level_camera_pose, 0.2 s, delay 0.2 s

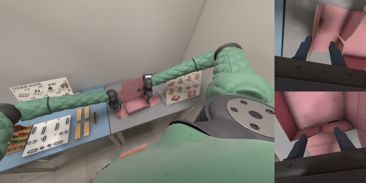R 95 748 543, -1 100 1, -42 -1 91, 65. L -177 746 416, 6 100 3, 90 -6 42, 44. Base. Head -29 50. Camera 829, 0 77 64, 100 0 0
R524687386499600501458499591065 L456687354506600503590494542044 B500500500 E500500

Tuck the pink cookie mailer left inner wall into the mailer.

R524690386500600500458500591068 L444687349516598508589482541024
